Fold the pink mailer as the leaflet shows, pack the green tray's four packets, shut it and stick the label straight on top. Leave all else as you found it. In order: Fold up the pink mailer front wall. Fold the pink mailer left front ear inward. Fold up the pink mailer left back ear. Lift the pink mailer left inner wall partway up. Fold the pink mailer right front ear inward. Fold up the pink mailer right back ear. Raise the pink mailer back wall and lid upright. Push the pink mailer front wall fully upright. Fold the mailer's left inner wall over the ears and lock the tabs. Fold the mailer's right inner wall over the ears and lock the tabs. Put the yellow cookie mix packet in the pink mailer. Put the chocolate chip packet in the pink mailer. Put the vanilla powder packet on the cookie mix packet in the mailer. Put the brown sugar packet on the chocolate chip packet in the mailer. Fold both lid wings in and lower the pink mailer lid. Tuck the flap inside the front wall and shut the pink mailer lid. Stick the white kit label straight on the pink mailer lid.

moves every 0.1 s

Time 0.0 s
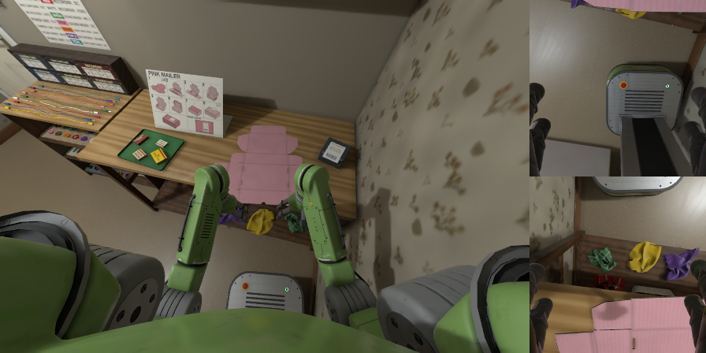C558 R535671315500600500400500508126t518426647i518574647m482574647r482426647e552631243 L468671314500600500600500492126t518574647i518426647m482426647r482574647e453626241

R500500499 L500500499
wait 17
R499499503500498500500 L501499503500499500500
R493497521501487499500t500506500i500494500m500494500r500506500 L507498522500491500500
R488496538502476498500t500512500i500489500m500489500r500511500 L513497542500482500500
R488495539503468497500t500511500i500489500m500489500r500511500 L516497551500475500500
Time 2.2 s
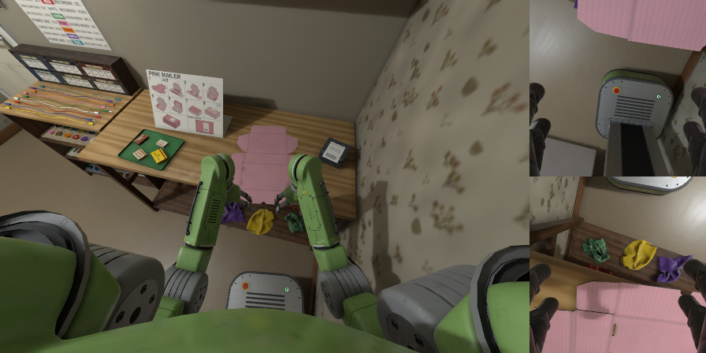C558 R532670326502600501401502484115t518435647i518565647m482565647r482435647e550630252 L472670326500600499600500510126t518574647i518426647m482426647r482574647e455627252

R491495529504465497500t500509499i500489499m500489499r500511499 L516497548501470500500
R495494514504464497500t500506500i500489500m500489500r500511500 L515496535501467500500
R499494502504464497500t500505500i500489500m500489500r500511500 L513494520501464500500
R501493494504464497500t500506500i500488500m500488500r500512500 L511494509501463500500
R502494491504464496500t500507500i500489498m500489498r500511498 L509495503501463499500
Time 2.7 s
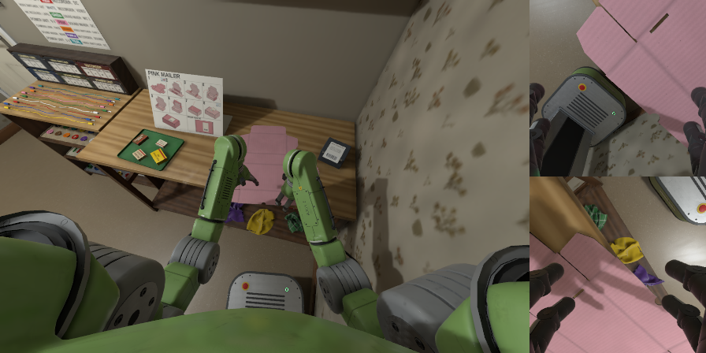C558 R530667330504599510433510427088t518445647i518549647m482549647r482451647e549627254 L479668340500600499574501567126t518574647i518426647m482426647r482574647e460627268

R502495491503464496500t500508500i500489494m500489494r500511494 L508496500501463499500e502501503
R502495491503465497500t500508500i500488488m500488488r500512488e502497492 L508496499501463500500e502497501
R503495490503465497500t500508498i500487486m500487486r500513486e502502493 L508496501501463500500e503495502
R503496489503467497500t500509494i500489489m500489489r500511489e503506492 L508497502500463500500e503496504
R502497492502478498500t500509491i500497495m500497495r500503495 L509496504500463500500e504495507
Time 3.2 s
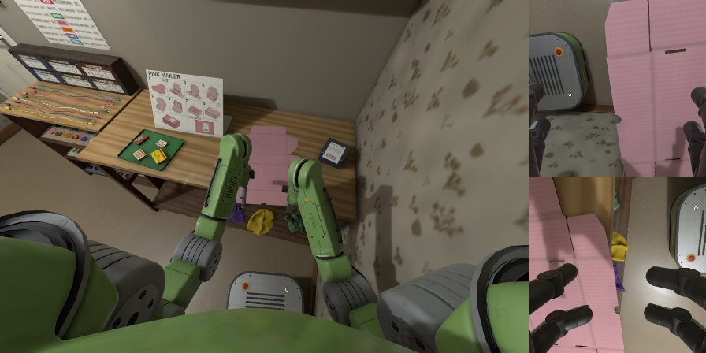C558 R532665325502599517489517402055t518459643i518530631m482530631r482470631e551628246 L483667341500600500514500599126t518574647i518426647m482426647r482574647e461627270

Rt500510488i500497498m500497498r500503498 L510495507500463500500e505496510
Rt500511490 L511495510500463500500e506496513
Rt500509497i500495499m500495499r500505499 L511496514500463500500e507497517
R500499500t500506502i500486495m500486495r500514495 L511496518500463499500
Rt500496502i500500501m500500501r500500501e502487495 L512495519500463499500
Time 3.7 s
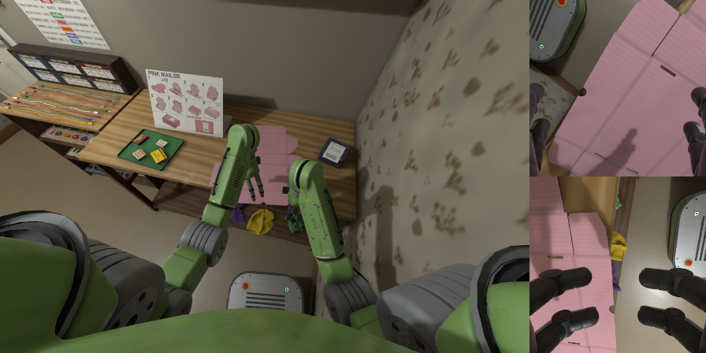C558 R532664325501599517492517402034t518472635i518522628m482522628r482478628e551628245 L489664348500600499448501586126t518574647i518426647m482426647r482574647e465625277

Rt500502496i500499500m500499500r500501500e501486495 L512495519501463500500e509494520
Rt500501495i500507502m500507502r500493502 L512495518501464500500
Ri500504501m500504501r500496501 L512495519501464500500
R501499499t500500499 L497497491500513500500
L491499482500529500500
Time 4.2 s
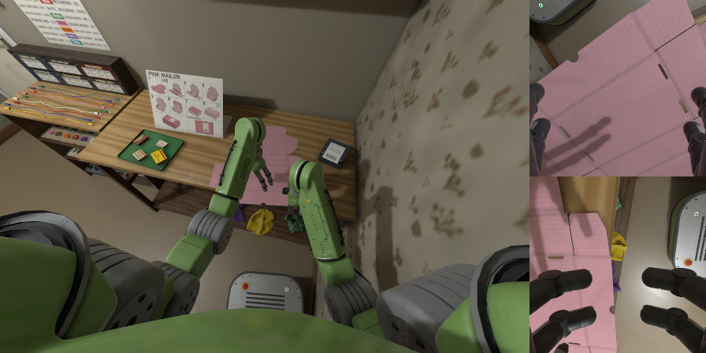C558 R532665325501599517492517402039t518472631i518527631m482527631r482473631e552627243 L492665351500600499429500570126t518574647i518426647m482426647r482574647e468624284

hold
hold
hold
R498499519499514501500t500496500i500505500m500505500r500495500 L501501488502512501500t500494500i500506500m500506500r500494500
R495497536498529503500t500492506i500510508m500510508r500490508 L501501475505524502500t500489500i500511500m500511500r500489500
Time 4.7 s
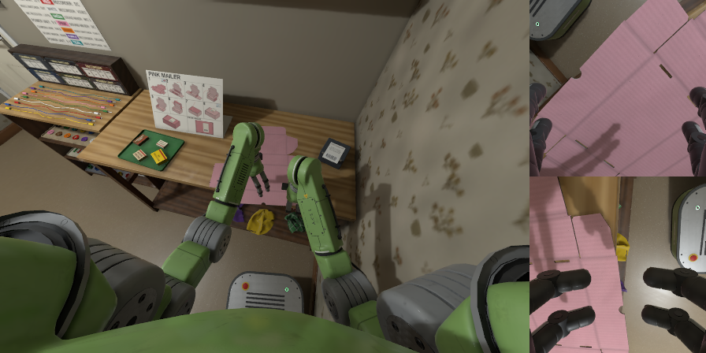C558 R531665331503599516478516404043t518470631i518530631m482530631r482470631e550627247 L491665348499600502440498580125t518571647i518429647m482429647r482571647e466625280

R494496539498535503500t500488512i500515515m500515515r500485515 L500501470506528502500t500488500i500512500m500512500r500488500
R496497532498536503500t500484514i500518514m500518514r500482514 L500500470505528502500t500491500i500511500m500511500r500489500
R499497527498535503500t500483510i500517508m500517508r500483508 L501500470505528502500t500493500i500511500m500511500r500489500
R500496524498535504500t500483505i500517503m500517503r500483503 L501501471505529502500t500495500i500511500m500511500r500489500
R501497521498535504500t500480502i500517501m500517501r500483501 L501501471505529502500t500495500i500511500m500511500r500489500
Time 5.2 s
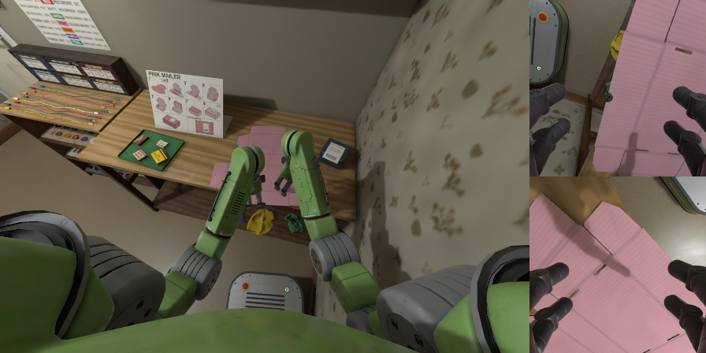C558 R530664347504600508423508437094t518446647i518556647m482556647r482444647e546624269 L492665333500599513489487598094t518557647i518447647m482447647r482553647e461629261

R501497520498535503500t500480500i500518500m500518500r500482500 L500501473505526502500t500494500i500511499m500511499r500489499
R502497520498535503500t500484499i500515500m500515500r500485500 L500501482503516501500t500493500i500511494m500511494r500489494
R501497519498535503500t500490499 Lt500492500i500512490m500512490r500488490
R502498519498535503500i500504500r500496500 Lt500491498i500513485m500513485r500487485
R502497518498532503500t500499500 Lt500491495i500511489m500511489r500489489
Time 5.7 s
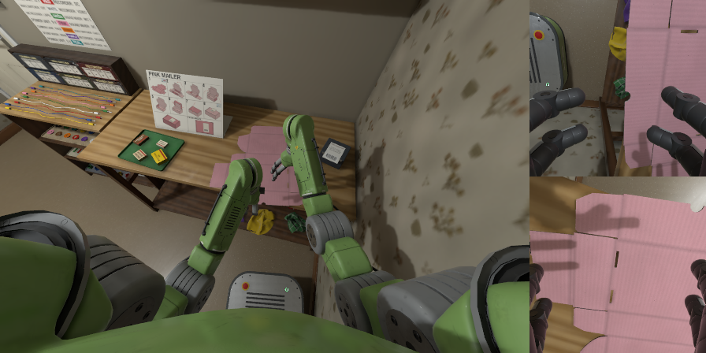C558 R531663357502600501400502497126t518425646i518574647m482574647r482426647e544621283 L492666328502599517508483598062t518545646i518467635m482467635r482533635e458631252

R501498510499520503500 Lt500491491i500503493m500503493r500497493
R500498502500507501500 Lt500491489i500503498m500503498r500497498
Lt500488488
Lt500490496i500504499m500504499r500496499
Lt500493502i500514495m500514495r500486495
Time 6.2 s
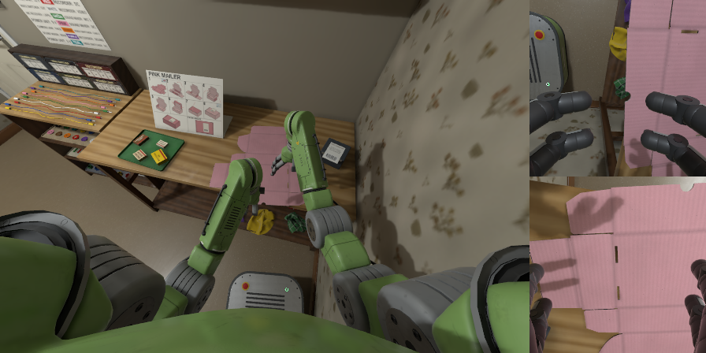C558 R531663359500600500400500508126t518426647i518574647m482574647r482426647e544621286 L492666328502599517508483598041t518529633i518472630m482472630r482528630e458631253

Lt500505503i500501500m500501500r500499500
R501500500 Lt500502496 B502501500
Lt500500495 B511504502
B524509505
Li500505498m500505498r500495498 B535513507
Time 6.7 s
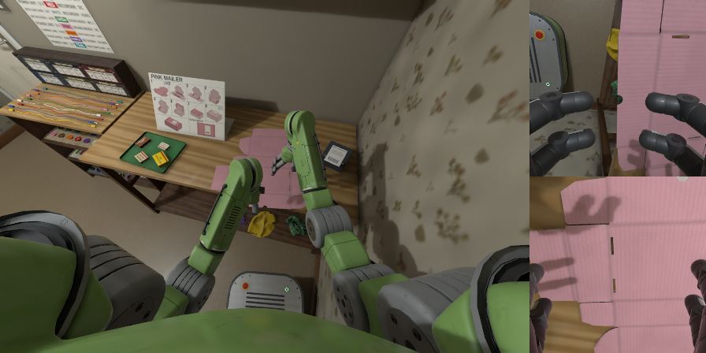C557 R531662361500600501400500508126t518426647i518574647m482574647r482426647e544621287 L491665329501598518508482598040t518529631i518473630m482473630r482527630e457631254

Lt500498500i500499500m500499500r500501500 B538514508
Lt500499500 B532512507
B520508504
hold
hold
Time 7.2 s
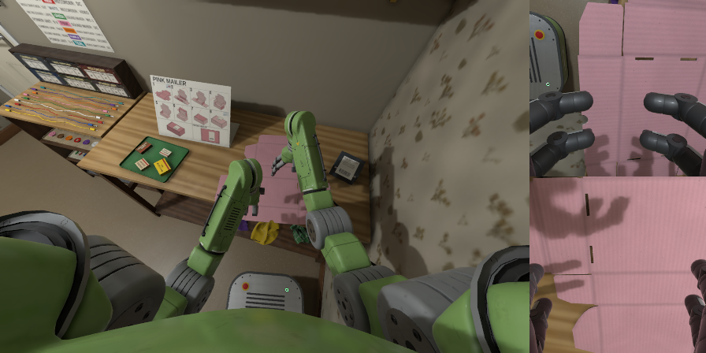C558 R532663357501600499400501508126t518426647i518574647m482574647r482426647e546620281 L492666325502599516508484598040t518528631i518472630m482472630r482528630e458630248

hold
hold
hold
L499503506
hold
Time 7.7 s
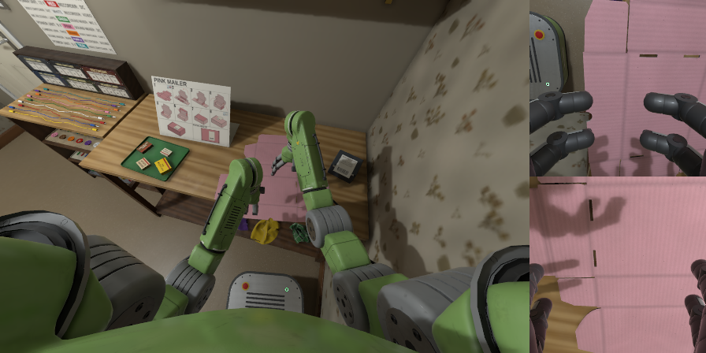C558 R531663359500600500400500508126t518426647i518574647m482574647r482426647e544621285 L492666327502599517508483598040t518528631i518472630m482472630r482528630e458630252

hold
hold
hold
R501522499 L504520491509500500500
R501545500 L508541486517500499500
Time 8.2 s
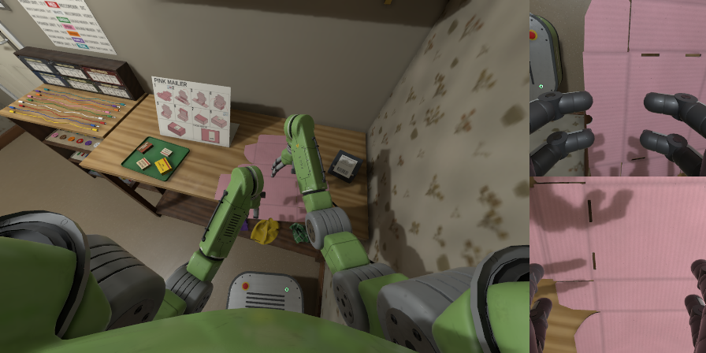C558 R531669359501600499400501508126t518426647i518574647m482574647r482426647e544622286 L493672326501597525508475597040t518528631i518472630m482472630r482528630e456633250

R501555499 L509548483520500498500
R501552499501501501500 L508544484520501498500
R501541498 L505539487518501498500
R501529498 L503532493514501497500
R500521499 L501519497508500498500
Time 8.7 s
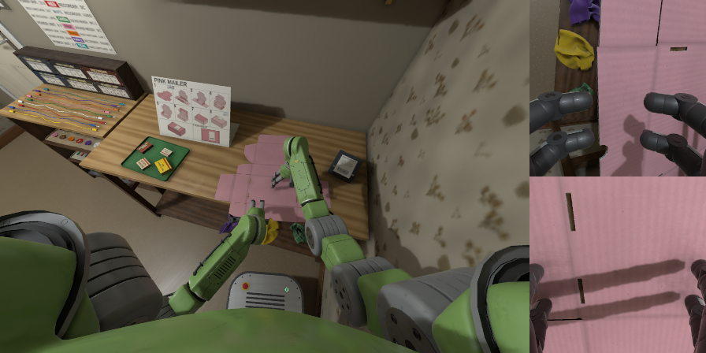C558 R532691359500600499400500509126t518426647i518574647m482574647r482426647e545630284 L496692321504586552507448585040t518528631i518472630m482472630r482528630e441639233

R500518499 L500507499503500499500
R500510499
R501508498 L500500499
Rt500502501r500502501
Ri500499500
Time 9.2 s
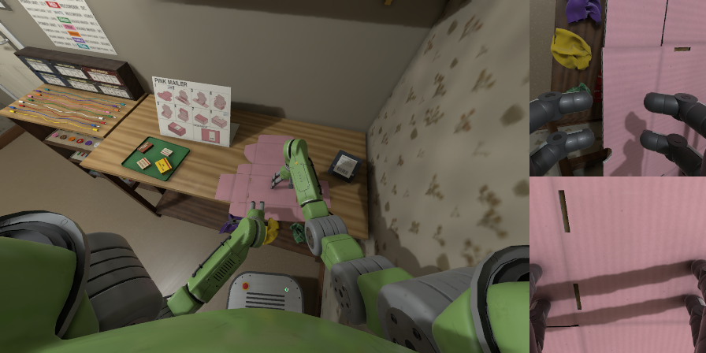C558 R532693360500600501400500509126t519425646i518574647m482574647r482425646e545631284 L496692322505585553507447584040t518528631i518472630m482472630r482528630e440640233

hold
Rt499503501r500503501
hold
Rm500499500
Rt499503501r500503501 L501500501
Rt499504501m500499500 L500500502
Rm500499500 L500500502
Ri500498501r500504501
hold
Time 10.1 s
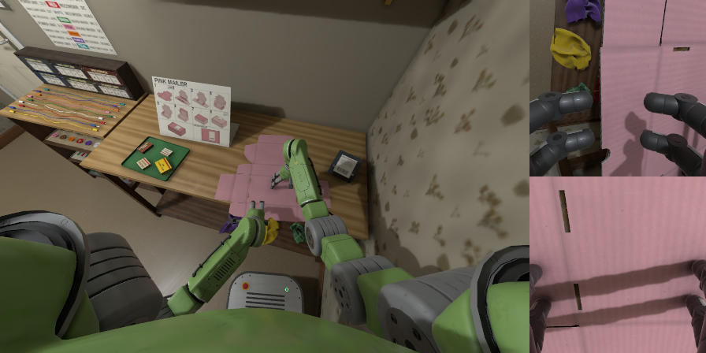C558 R532693360500600501400500509126t518425646i518575646m482575646r482425646e545631284 L496692322505585553507447584040t518528631i518472630m482472630r482528630e441640233

Rt500504502
Rm500498501r500504502 L500506502
Rt499505503i500497502 L499516504
L499518505
L500509506
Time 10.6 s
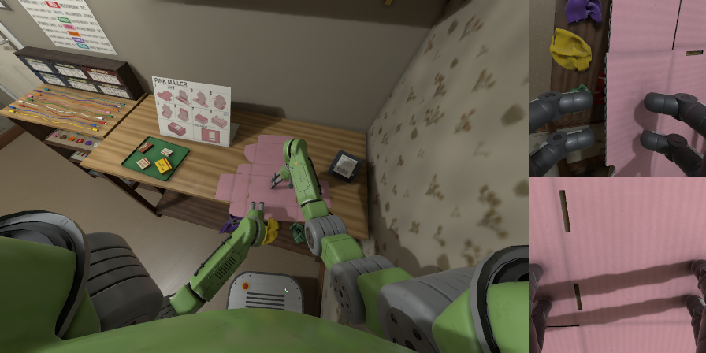C558 R532693360500600500400500509126t518425647i518575647m482574646r482425646e545631284 L495698323504585553507447584040t518528631i518472630m482472630r482528630e441640233

Rm500498501 L500503509
Rt499505501i500497501r500504502 L501500515
L502498516
L501494510
Rt500506502i500496501r500505502 L500490505
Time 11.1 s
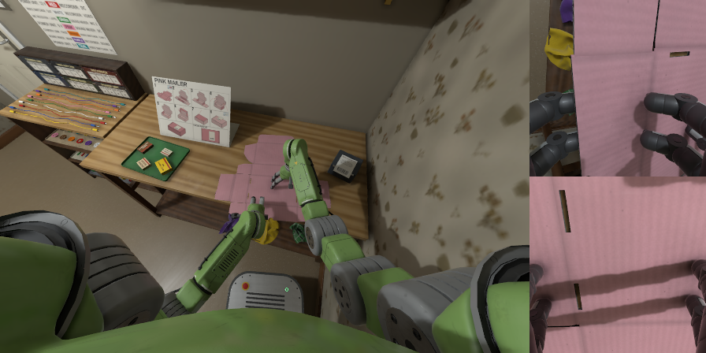C558 R532693360500600500400500509126t518425646i518575646m482575646r482425647e545631284 L496696329505585553507447585040t518528631i518472630m482472630r482528630e445641236

L500485502
Rm500497502 L501482503498500500500
L501481507494500501500
L502481512492500501500i500502499m500502499
Ri500495502 L502480517491500501500i500503499m500503499
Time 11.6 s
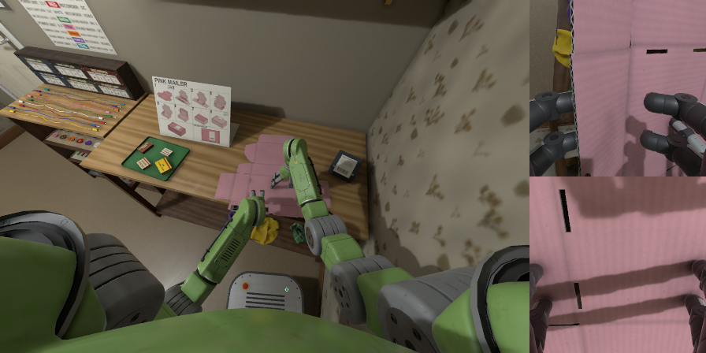C558 R532692360500600501400500509126t519426646i518575646m482574647r482426647e545631284 L496688332504589546508454589043t518528631i518469632m482469632r482528630e449641240

L503480522490500501500i500504499m500504499
Rm500497501 L504482527490500501500i500505498m500505498
Rt499506502 L504488530491500501500m500506498
Rr500505501 L504494532493500501500i500506498
L504501532495500500500m500506498
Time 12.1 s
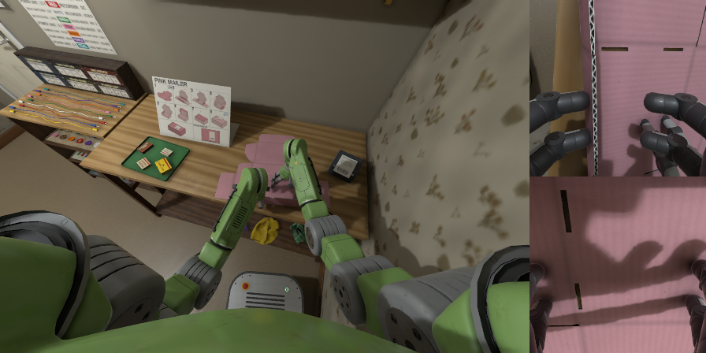C558 R532693360500600501400500510126t519426646i518575646m482575647r482426647e545631284 L497682346503595532509468594041t518528631i518471631m482470631r482528630e460639257

L503508531495499500500i500505499m500506499
Ri500494503m500496501 L503514528494499501500i500505499
L502518524493500501500m500506499
Rr500503502 L502521518492500501500
Rt500505502 L501524513491500501500i500501501
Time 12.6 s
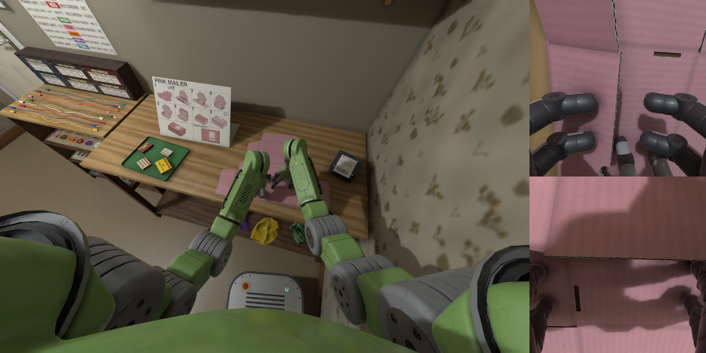C558 R532693361500600501400500510126t517426647i518574647m482572647r482427647e545631285 L499689357502598519509481598036t518528631i518476627m482473627r482528630e466635275

L500524509493499501500i500499503m500503503
Rm500499500r500503501 Li500497505m500502505
Rt501505502 L499511500i500496507m500501507
Ri500496501 L498499495i500494508m500500508
Rm500501500 L498490488499500501500i500492508m500499508
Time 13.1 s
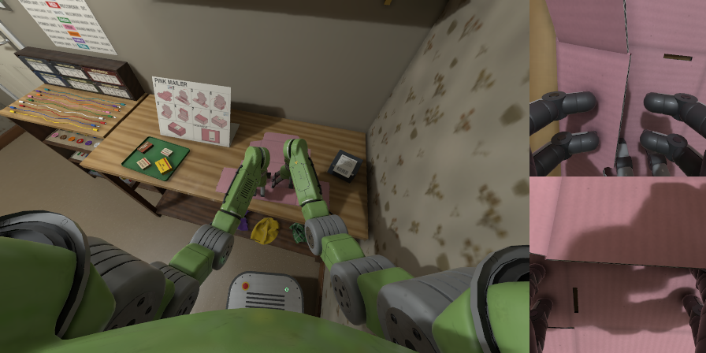C558 R532693360500600501400500509126t518426647i518573647m482572647r482426647e545631284 L498688356502599514509486599039t518528631i518473631m482476629r482528630e467634278

Rt501505502r500503501 L498483481497500501500m500496507
Rm500501500 L496475475496499501500i500499499
Ri500497501m500501500 L492467470495499501500m500498502
Rt500504502 L483471466495500501500i500502497m500499500
Rm500502500r500502501 L472485462495500501500m500500498
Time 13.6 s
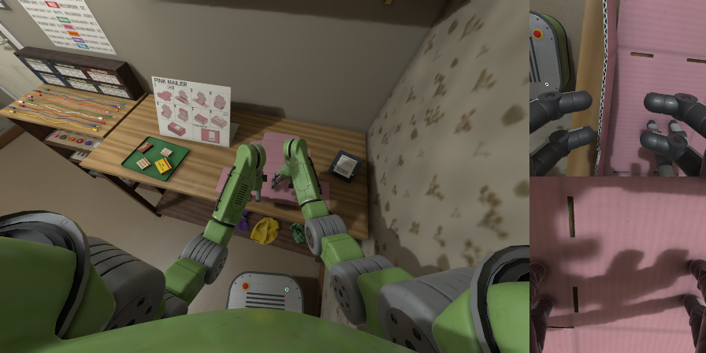C558 R532693360500600501400500509126t519427647i518573647m482573647r482427647e545631284 L492675341501600507509492599040t518528631i518472631m482472634r482528630e464632270

L464498459496500501500m500500497
Rt500504501 L462502458496500501500m500500497
Rm500502499 L462502458496500501500
L462502458496500501500
Rt500504501i500498501m500503499 L466510463
